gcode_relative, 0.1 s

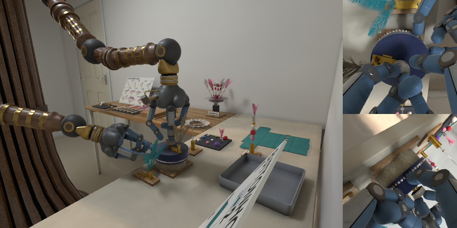R 759 114 61, 79 48 -38, 32 19 93, 0, tips 0 17 153, 28 1 181, 0 -24 112, -27 0 179. L 826 152 123, 0 -1 -100, -82 -57 0, 0, tips 0 35 179, 11 -2 180, 0 24 133, -13 0 179. Base. Camera 1144 -373 356, -50 83 -25, 86 51 -3

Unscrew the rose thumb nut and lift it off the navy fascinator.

T2 G91 G1 X0.0 Y0.0 Z1.0 A0.2 B0.0 C-7.4 S0.0
